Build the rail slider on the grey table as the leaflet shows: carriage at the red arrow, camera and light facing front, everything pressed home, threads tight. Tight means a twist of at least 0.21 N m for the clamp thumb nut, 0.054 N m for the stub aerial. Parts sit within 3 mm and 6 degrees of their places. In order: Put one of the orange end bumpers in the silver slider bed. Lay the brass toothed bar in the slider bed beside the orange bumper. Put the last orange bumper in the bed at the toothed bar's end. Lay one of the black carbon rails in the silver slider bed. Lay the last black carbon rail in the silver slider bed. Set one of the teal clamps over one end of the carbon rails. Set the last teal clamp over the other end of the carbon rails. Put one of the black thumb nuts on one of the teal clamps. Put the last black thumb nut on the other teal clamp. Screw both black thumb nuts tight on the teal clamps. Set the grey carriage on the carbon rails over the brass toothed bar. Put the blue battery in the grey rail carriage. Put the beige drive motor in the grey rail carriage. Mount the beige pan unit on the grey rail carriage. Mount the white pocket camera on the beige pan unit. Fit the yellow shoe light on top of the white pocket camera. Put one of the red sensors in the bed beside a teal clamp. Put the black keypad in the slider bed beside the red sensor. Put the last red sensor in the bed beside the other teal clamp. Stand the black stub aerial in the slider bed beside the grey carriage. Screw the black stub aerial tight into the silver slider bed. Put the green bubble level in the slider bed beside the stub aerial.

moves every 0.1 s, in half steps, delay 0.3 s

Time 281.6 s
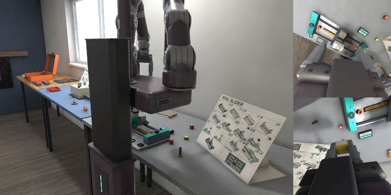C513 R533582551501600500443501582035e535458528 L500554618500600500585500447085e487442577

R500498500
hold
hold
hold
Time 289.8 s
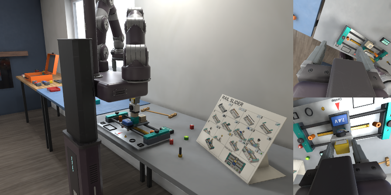C513 R485591596494600495439500579053e490467576 L457554659500600500585500447085e444442617

R562442524502526500481
R587478534500540498500
R605514542500550498500
R609536544500558498500
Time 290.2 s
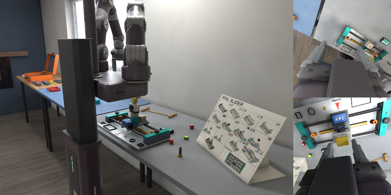C513 R487582597493600496442499581053e492460570 L457554659500600500585500447085e444442617

R610542539499566496500
R611546529501570494500
R612548521501574494500
R613548511499576496500
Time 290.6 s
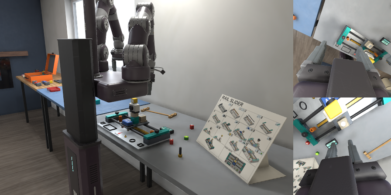C513 R510583606493600499479500598034e509466574 L457554659500600500585500447085e444442617

R615546502499578496500
R616546492499576494500
R615548484499574494500
R612550477499570494500
